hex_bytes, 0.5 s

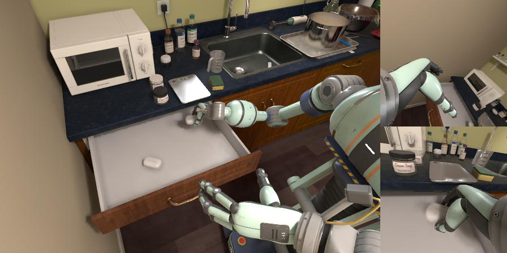R 28 804 810, -43 90 6, 1 -6 100, 48, tips 15 14 124, 21 76 126, 4 77 125, -12 76 122. L 84 383 218, -22 40 89, 97 -2 25, 96, tips 15 12 123, 21 -106 124, 4 -106 125, -13 -107 122. Camera 920, 0 73 69, 100 0 0

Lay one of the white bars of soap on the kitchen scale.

8157765759F583F3F7A80800800800800800800800800800800800800800801800800800800000800800800800800800800800800800800800
